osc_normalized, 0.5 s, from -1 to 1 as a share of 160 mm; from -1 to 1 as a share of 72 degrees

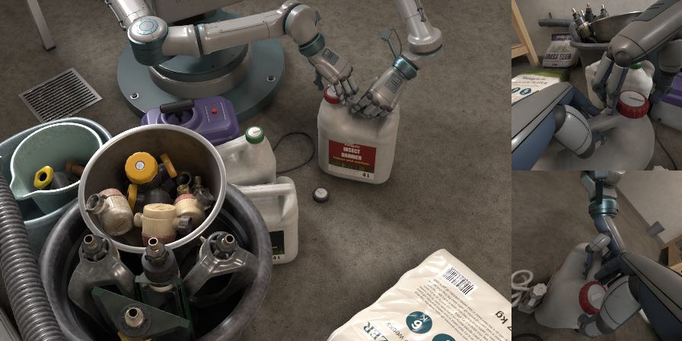R 527 202 284, 0 -1 -100, 79 61 -1, 64, tips 15 8 122, 21 87 123, 4 87 122, -12 87 120, -28 88 105. L 571 242 250, -37 -45 -81, -69 71 -8, 12, tips 11 -30 121, 18 -61 122, 2 -52 122, -12 -49 119, -28 -52 106. Camera 1561 -382 1410, -60 21 -77, 39 92 -5

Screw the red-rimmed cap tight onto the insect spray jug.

[-0.004, -0.015, 0.008, -0.003, -0.001, 0.593, -0.37, 0.000, 0.000, 0.000, 0.000, 0.000, 0.000, 0.000, 0.000, 0.000, 0.000, 0.000, 0.000, 0.000, 0.000, 0.000, 0.000, 0.000, 0.000, 0.000, 0.000, 0.000, 1.00, 0.000, 0.000, 0.000, 0.000, 0.000, 0.000, 0.000, 0.000, 0.000, 0.000, 0.000, 0.000, 0.000, 0.000, 0.000]
